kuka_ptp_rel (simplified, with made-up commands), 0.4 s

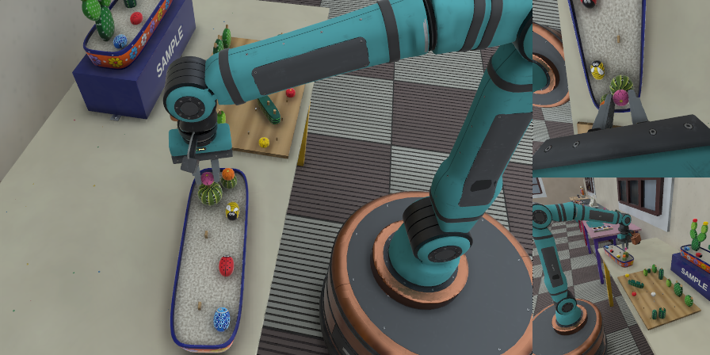R joints -13 -3 111 0 73 84, 593 126 889, -1 0 -100, 95 32 -1, 25. Camera 375 655 1583, 11 -61 -78, -98 -18 0

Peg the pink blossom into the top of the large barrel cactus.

PTP_REL {A1 0.13, A2 0.00, A3 0.15, A4 0.00, A5 -0.14, A6 -0.13}
GRIP(0.3)
